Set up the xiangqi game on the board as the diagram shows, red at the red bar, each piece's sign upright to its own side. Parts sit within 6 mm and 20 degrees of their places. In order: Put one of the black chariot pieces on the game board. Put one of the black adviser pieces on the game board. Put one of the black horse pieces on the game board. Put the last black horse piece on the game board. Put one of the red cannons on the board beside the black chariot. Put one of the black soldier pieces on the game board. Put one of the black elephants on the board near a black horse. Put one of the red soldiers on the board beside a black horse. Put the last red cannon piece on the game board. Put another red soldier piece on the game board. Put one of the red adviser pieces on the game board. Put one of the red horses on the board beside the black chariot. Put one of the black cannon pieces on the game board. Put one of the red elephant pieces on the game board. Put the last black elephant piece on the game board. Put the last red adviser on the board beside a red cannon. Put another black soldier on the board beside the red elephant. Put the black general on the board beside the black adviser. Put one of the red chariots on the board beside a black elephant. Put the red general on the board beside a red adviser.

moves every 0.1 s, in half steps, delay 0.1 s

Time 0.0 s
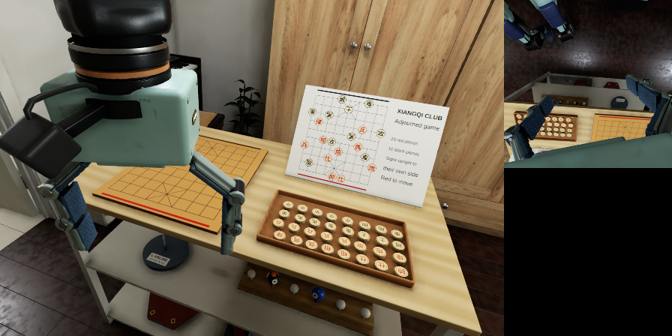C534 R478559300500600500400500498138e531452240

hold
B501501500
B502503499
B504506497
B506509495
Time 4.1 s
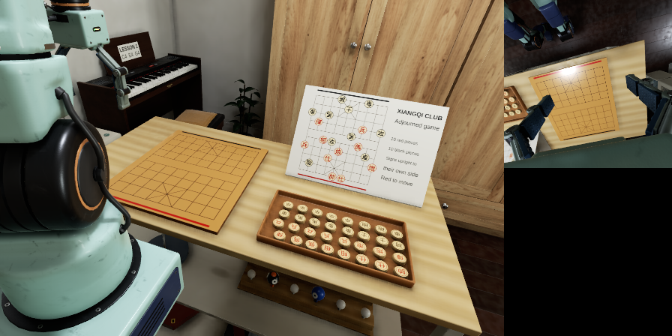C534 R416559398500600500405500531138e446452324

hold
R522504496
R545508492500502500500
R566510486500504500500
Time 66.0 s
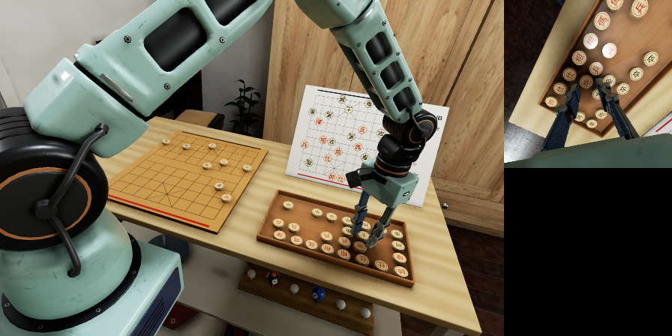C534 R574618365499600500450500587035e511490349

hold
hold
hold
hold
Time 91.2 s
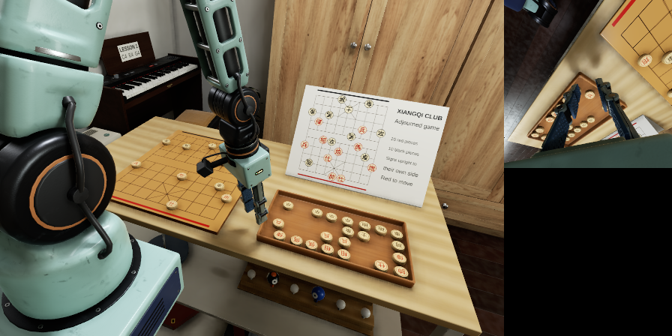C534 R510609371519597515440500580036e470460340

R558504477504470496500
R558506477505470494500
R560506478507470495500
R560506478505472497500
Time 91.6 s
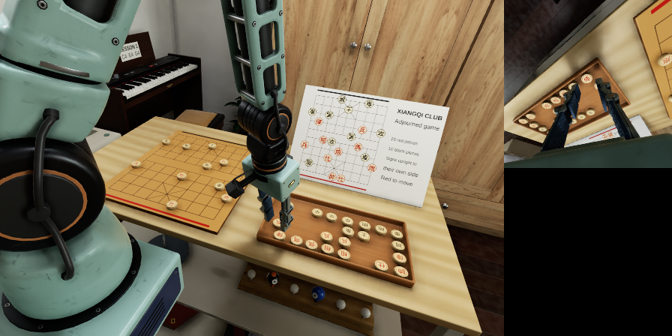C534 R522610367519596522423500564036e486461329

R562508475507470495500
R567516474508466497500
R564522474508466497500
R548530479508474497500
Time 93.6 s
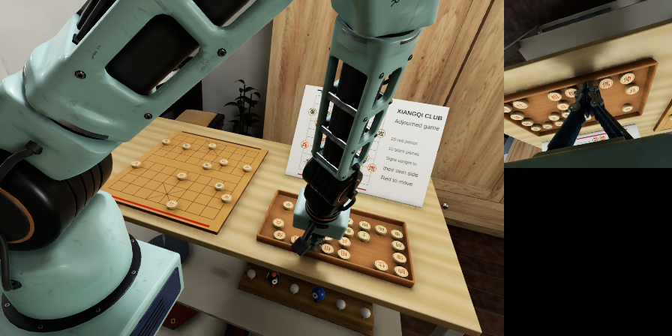C534 R543622360512593535405500532000e516478303

R507506519
R507506519
R505506518
R505502515
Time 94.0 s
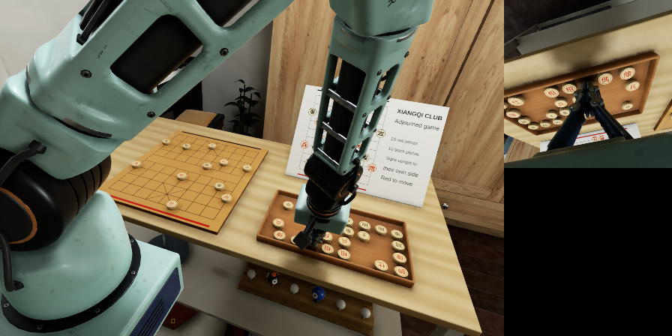C534 R544622364512593535405500532000e517479305

R503488511
R503478505499506501535
R499482501492528503500
R497494503486550506500
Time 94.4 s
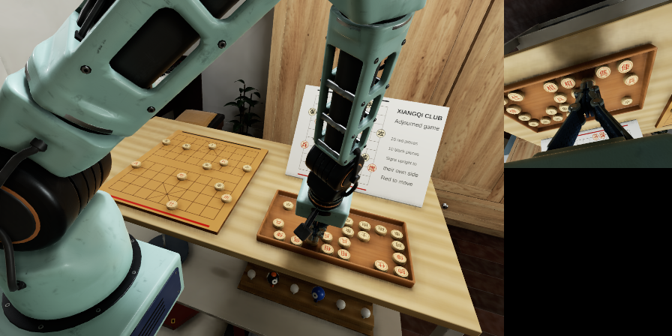C534 R544620365513593533407500536000e515477307

R499498507484564509500
R503498505484570512500
R503496505485574514500
R503496505485578516500
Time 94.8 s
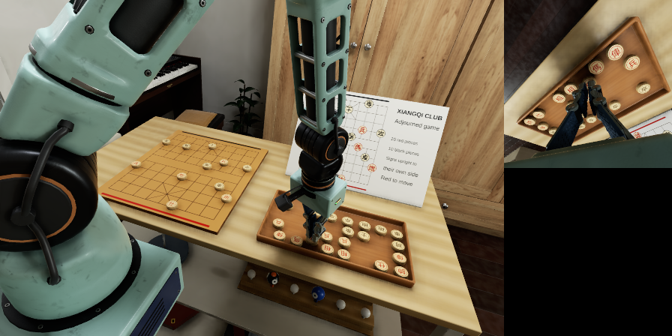C534 R544619367516597515435499576011e504472330

R503498505488580519500
R504500504493578520500
R503502503495570520500
R501502501498554514500
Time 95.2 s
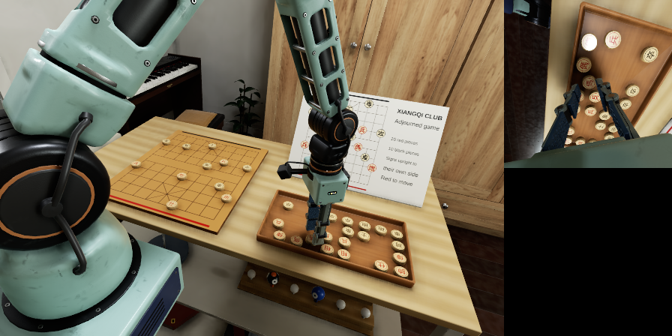C534 R545619368505600501489500599035e497475346

R501500501499532507500
R500500500500510503500
hold
hold
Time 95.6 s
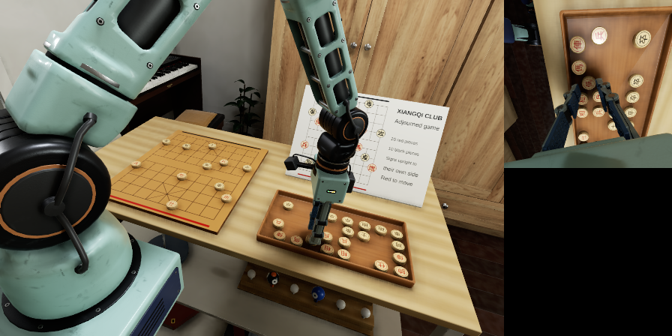C534 R545619368500600500509500600035e498478348

R500506500500500500500
R500512503
R500522503
R500528503500500500465
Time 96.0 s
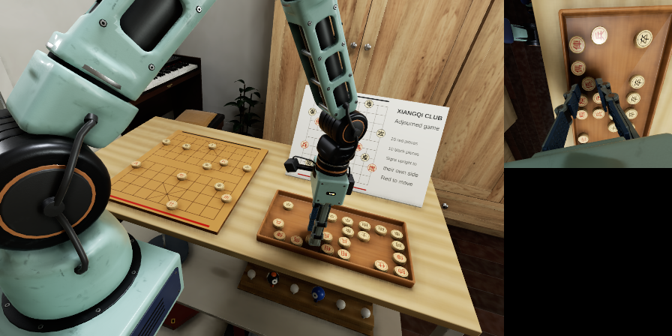C534 R545621368500600500509500600035e499479349

R500520500
R500506500
hold
R500502500
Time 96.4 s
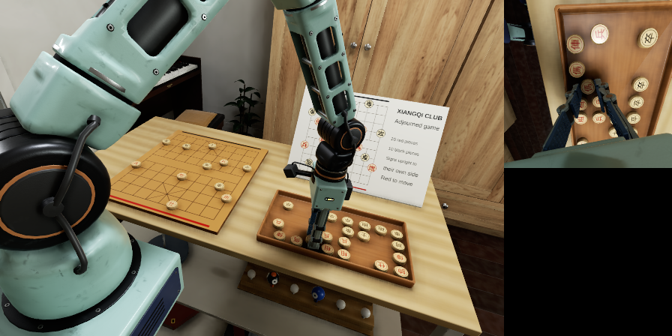C534 R545624369500600500509500600029e501481350

hold
hold
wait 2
R500480500
R499460501500498500500
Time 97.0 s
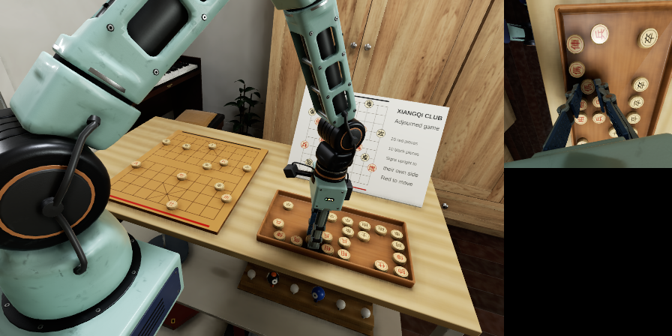C534 R545624369500600500509500600029e501481350

R488452511500484500500
R477458520500466500500
R459470536500450500500
R445478550500434500500
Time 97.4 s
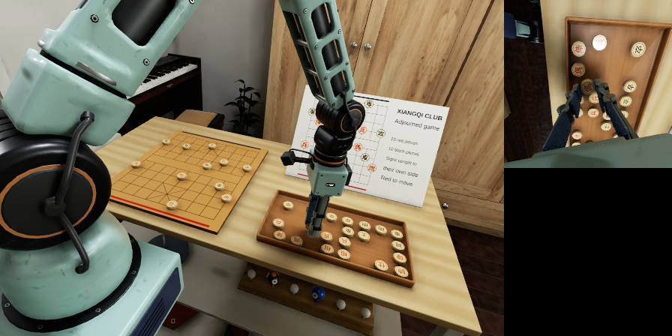C534 R542615371500600500496500600029e495475347

R435486557499424499500
R431490562499418501500
R432494560500418503500
R431496562501416501500
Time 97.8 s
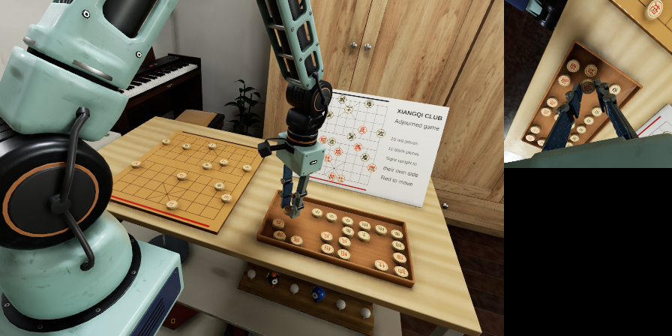C534 R529611382501600500444501583029e489471348

R431498562500418500500
R431498562500418500500
R431500562501416501500
R430502561501418501500
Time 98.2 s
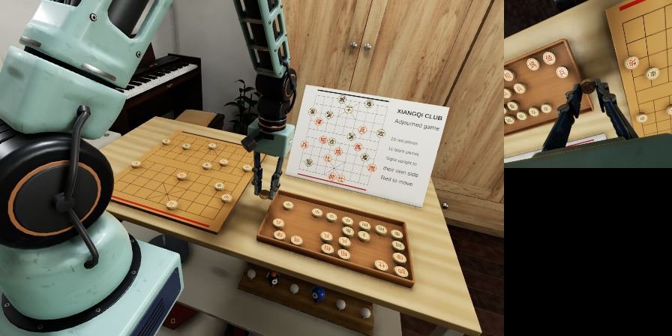C534 R513611396501600500405501532029e485471350

R430502561501418501500
R431502562500416500500
R432504560500418500500
R430508561501418501500
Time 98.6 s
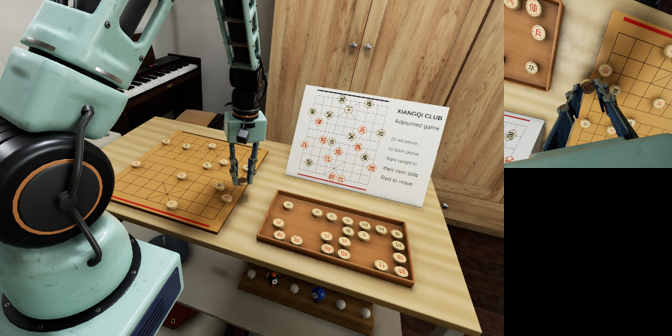C534 R498611409500600500405500469029e483474355

R431512562501418501500
R434516559501418501500
R443522551501428501500
R455526538501440501500
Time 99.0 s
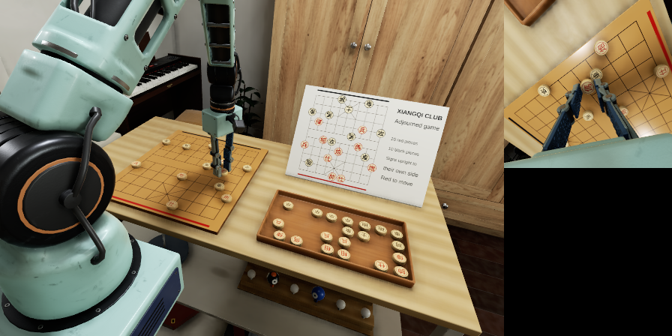C534 R483613422500600500442500418029e483480362

R472530523503456500500
R488530511501472499500
R496526504500486500500
R499522501500496500510
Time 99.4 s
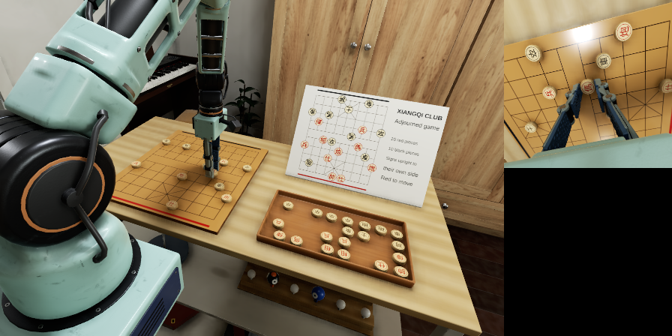C534 R476619428500600500472500404029e483486368

R500512500500500500506
R499504499500500500500
hold
hold
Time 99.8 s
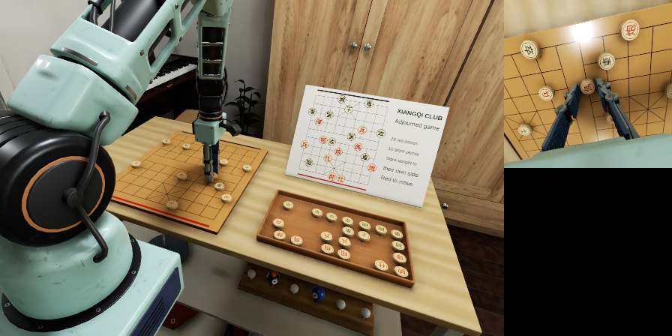C534 R476623428500600500476500403035e484488370

hold
R500478500e508488488
R504458498e507476477
R524450492500504500500
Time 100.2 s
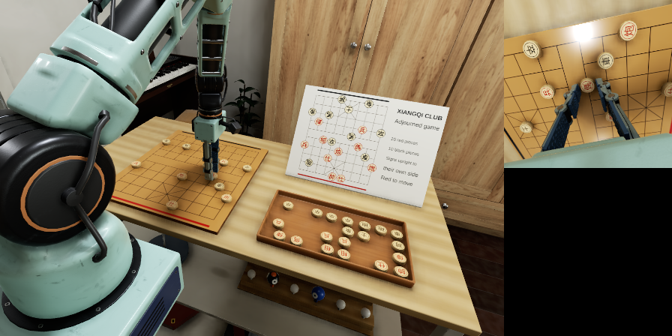C534 R476619428500600500476500403035e484487369

R546458482500508500500
R573468469500512500500
R597478458499516501500
R609486453499520501500
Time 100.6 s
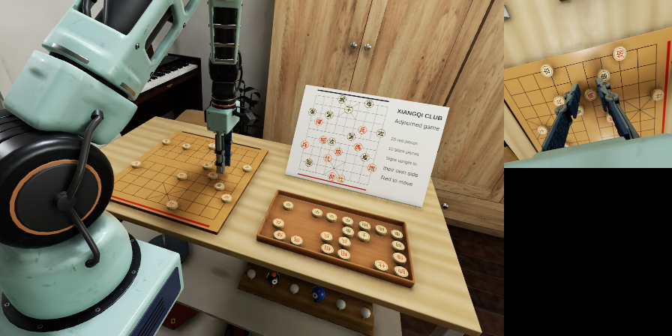C534 R488611423500600500469500405035e488481361

R611492451500520500500
R613494451500520500500
R613496451500520500500
R616500451499522499500
